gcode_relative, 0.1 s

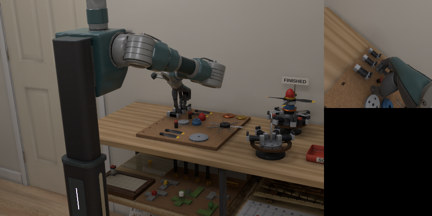R 607 -17 83, 0 -1 -100, 100 4 0, 45, tips 15 17 125, 23 77 125, 6 77 125, -10 40 66, -21 39 60. Base. Camera -1105 -952 695, 82 49 -30, 50 -86 -5

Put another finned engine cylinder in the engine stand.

G91 G1 X2.6 Y12.4 Z-5.4 A0.2 B-0.1 C-0.5 S45.4
